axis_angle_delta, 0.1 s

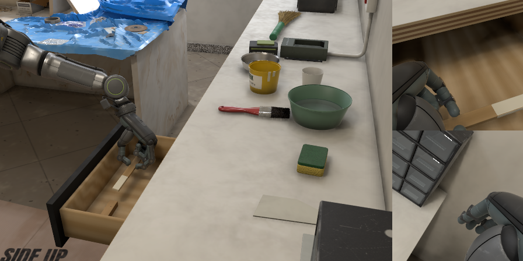R 688 -496 1124, 0 0 -100, 100 0 0, 114, tips 18 -13 147, 25 124 148, 5 125 149, -15 125 145, -33 123 122. L 393 535 777, -15 -42 -89, -99 -1 17, 7, tips 21 -37 128, 21 -69 130, 8 -53 74, -12 -51 67, -26 -50 60. Camera 879 -454 1526, -24 83 -50, 96 27 -1

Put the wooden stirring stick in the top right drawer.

right position: -0.1 0.0 0.0; rotation: -0.48 -0.85 -0.21 0.1
left position: -0.7 0.4 -3.4; rotation: 0.83 0.33 -0.45 0.5; gripper: 0.0; thumb: 0.1 -1.0 -0.4; index: 0.2 0.9 -0.5; middle: 0.0 0.0 0.0; ring: 0.0 0.0 -0.1; little: 0.1 0.0 0.0
